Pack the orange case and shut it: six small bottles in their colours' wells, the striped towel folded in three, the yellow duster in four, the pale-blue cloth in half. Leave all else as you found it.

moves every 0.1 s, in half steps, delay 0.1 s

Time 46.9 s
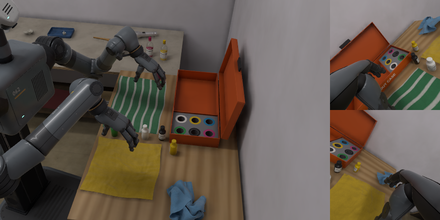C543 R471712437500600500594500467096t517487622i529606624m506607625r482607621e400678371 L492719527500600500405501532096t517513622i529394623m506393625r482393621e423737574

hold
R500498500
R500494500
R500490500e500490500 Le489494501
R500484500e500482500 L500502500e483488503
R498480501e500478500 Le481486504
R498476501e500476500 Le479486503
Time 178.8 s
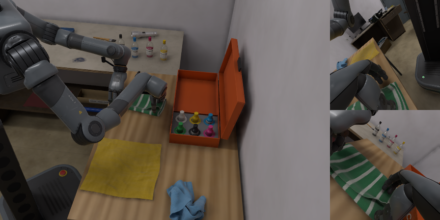C543 R502753527500600500513500599052t517512623i527581624m506581625r487540566e445700434 L453752536500600500513500599052t517488623i527419625m506419625r487459567e375695583

R500506496 L500506496
R501508490 L499508489
R500508484 L497508486
R498506480 L497504483
R497502479 L497502483
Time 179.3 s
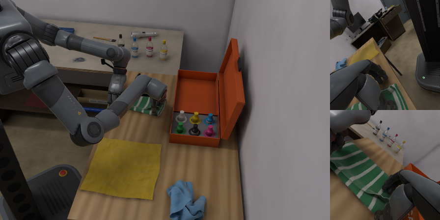C543 R502755525500600500513500599052t517512623i527581624m506581625r487540566e444700433 L453754534500600500513500599052t517488623i527419625m506419625r487459567e376695582

R497500479 L497500483
R497498479 L496500481
R498500476 L498500480
R498500476 L498500480
R496500477 L499500482
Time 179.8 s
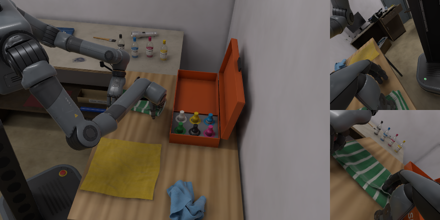C543 R501755518500600500513500599052t517512623i527581624m506581625r487540566e442700428 L452754529500600500513500599052t517488623i527419625m506419625r487459567e376696580

R496500477 L497500483
R497500479 L497498483
R496500477 L497498483
R496496477 L499496482
R497490474 L499490482
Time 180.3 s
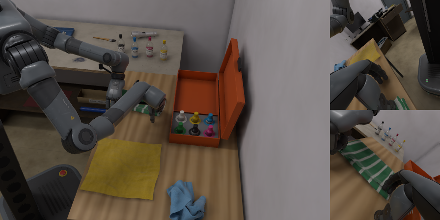C543 R500755512500600500513500599052t517512623i527581624m506581625r487540566e440699423 L452754524500600500513500599052t517488623i527419625m506419625r487459567e376697579

R495478471 L500484484
R492470470 L501478486
R493466472 L503474485
R493466472 L504472486
R493464472 L505474488
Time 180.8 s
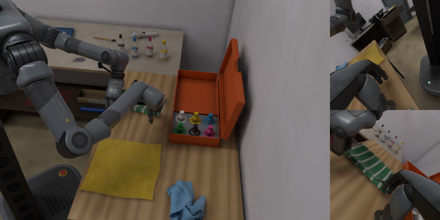C543 R498748504500600500513500599052t517512623i527581624m506581625r487540566e437695416 L452749519500600500513500599052t517488623i527419625m506419625r487459567e377696578

R493466472 L503474489498500501500
R494472478 L501478490
R496480484 L501484493
hold
L502498499
